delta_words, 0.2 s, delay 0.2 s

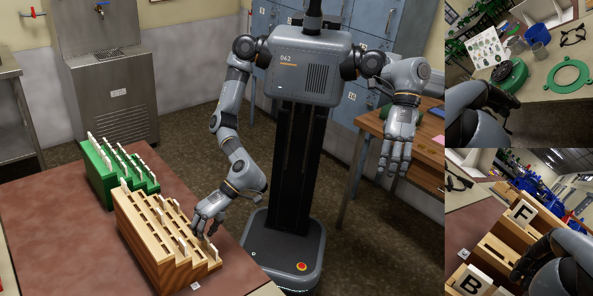R -40 865 822, -22 96 -16, -80 -27 -54, 17, tips 16 30 123, 25 63 125, 6 63 124, -13 40 66. L 429 575 818, 0 100 0, 32 0 95, 96, tips 17 13 122, 29 -106 123, 6 -107 125, -18 -107 121. Camera 954, 1 56 83, 100 -1 0

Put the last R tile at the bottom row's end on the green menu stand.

R down 22 tipaway 0 close 11t500505501i500493500m500493500r500500500 L right 0
